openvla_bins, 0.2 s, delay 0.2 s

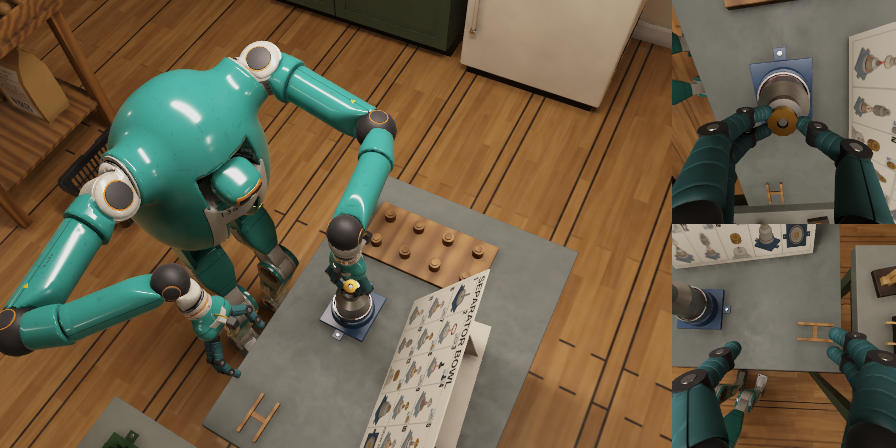R -189 255 1280, 50 63 60, -43 78 -46, 97, tips 0 -57 146, 12 57 146, -12 57 146. L 34 141 1411, 7 53 84, 78 50 -38, 25, tips 0 22 145, 12 -21 146, -12 -20 146. Base. Camera 1397, -7 -54 -84

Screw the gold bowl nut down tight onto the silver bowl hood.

128 128 128 128 128 128 196 128 128 128 128 128 128 128 128 128 128 128 128 134 170 198 21 128 127 127 128 129 128 128 128 128 128 128 128
